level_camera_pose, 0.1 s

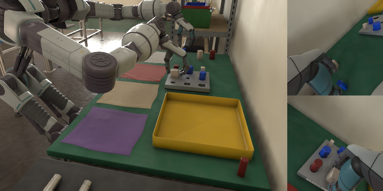R 167 443 1111, -2 100 -1, 97 1 -24, 46, tips 22 23 154, 30 90 155, 6 90 155. L 285 409 1540, 0 100 -1, -83 1 55, 45, tips 21 -25 153, 30 -91 155, 5 -91 155. Base. Camera 1303, 0 47 88, 100 0 0
R542611528498600499597501476046t500500500i500500500m500500500 L571602635500600499417501555045t500500500i500500500m500500500 B500500500

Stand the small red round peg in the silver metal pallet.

R542611528498600499597501477050t499500500i500504500m500504500
